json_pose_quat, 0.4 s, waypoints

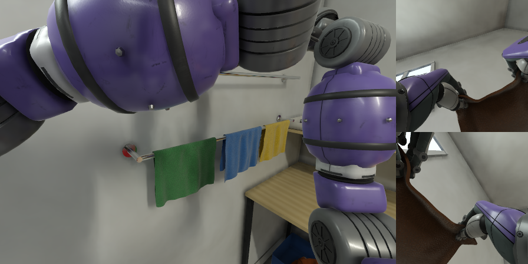R 637 -149 1541, 95 29 -9, 7 5 100, 0, tips 15 39 127, 25 51 126, 9 52 128, -10 43 56. L 529 -11 1541, 95 30 -9, -7 -5 -100, 0, tips 15 -39 126, 24 -52 126, 4 -50 127, -10 -43 56. Base. Head 0 15. Camera 166 0 1397, 97 0 -26, 0 -100 0
{"right": {"position": [0.637, -0.149, 1.541], "rotation": [0.409, 0.429, 0.600, 0.537], "gripper": 0.000, "thumb": [0.015, 0.039, 0.127], "index": [0.025, 0.051, 0.126], "middle": [0.009, 0.052, 0.128], "ring": [-0.010, 0.043, 0.056]}, "left": {"position": [0.529, -0.011, 1.541], "rotation": [0.540, -0.602, 0.426, -0.406], "gripper": 0.000, "thumb": [0.015, -0.039, 0.126], "index": [0.024, -0.052, 0.126], "middle": [0.004, -0.050, 0.127], "ring": [-0.010, -0.043, 0.056]}, "base": [0.000, 0.000, 0.000], "head": [0.000, 0.262]}

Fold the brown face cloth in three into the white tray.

{"right": {"position": [0.648, -0.178, 1.555], "rotation": [0.390, 0.438, 0.650, 0.483], "thumb": [0.017, 0.065, 0.117], "index": [0.021, 0.039, 0.122], "middle": [0.005, 0.038, 0.121], "ring": [-0.010, 0.042, 0.056]}, "left": {"position": [0.537, -0.043, 1.556], "rotation": [0.483, -0.651, 0.435, -0.391], "thumb": [0.017, -0.062, 0.117], "index": [0.021, -0.043, 0.122], "middle": [0.005, -0.040, 0.121], "ring": [-0.010, -0.042, 0.056]}, "head": [0.001, 0.264]}
